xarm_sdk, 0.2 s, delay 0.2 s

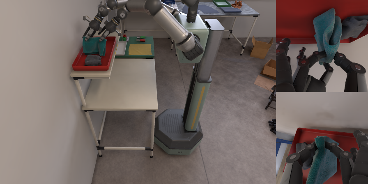R 800 25 461, 56 48 -68, 31 -88 -36, 5, tips 0 -15 145, 23 77 145, 0 7 146, -23 77 145. L 696 9 456, 71 22 -67, -16 98 15, 5, tips 0 29 144, 23 -78 145, 0 7 143, -23 -85 143. Base. Camera 366 1243 1039, 4 -74 -67, -100 -3 -2
right.set_servo_cartesian([799.9, 25.0, 460.5, -152.0, -39.5, 0.6])
right.set_gripper_position(31)
right.move_thumb(0.0, -15.1, 145.3)
right.move_index(23.0, 77.2, 144.7)
right.move_middle(0.0, 7.1, 145.9)
right.move_ring(-23.0, 77.5, 144.8)
left.set_servo_cartesian([695.7, 9.4, 456.0, 167.3, 46.3, 179.8])
left.set_gripper_position(32)
left.move_thumb(0.0, 29.3, 144.3)
left.move_index(23.0, -77.8, 145.4)
left.move_middle(0.0, 6.8, 142.5)
left.move_ring(-23.0, -84.7, 142.5)
base.move(0.0, 0.0, 0.0)

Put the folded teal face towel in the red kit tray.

right.set_servo_cartesian([799.8, -36.9, 420.6, -162.5, -33.5, 0.6])
right.set_gripper_position(0)
right.move_thumb(0.0, 11.1, 131.6)
right.move_index(23.0, 78.0, 144.3)
right.move_middle(0.0, -29.0, 121.6)
left.set_servo_cartesian([692.5, -54.7, 416.1, 177.9, 40.6, 180.0])
left.set_gripper_position(0)
left.move_thumb(0.0, 5.8, 136.2)
left.move_index(23.0, -78.5, 144.9)
left.move_middle(0.0, 33.4, 122.2)
left.move_ring(-23.0, -84.7, 142.6)
base.move(-0.1, 0.1, 0.0)
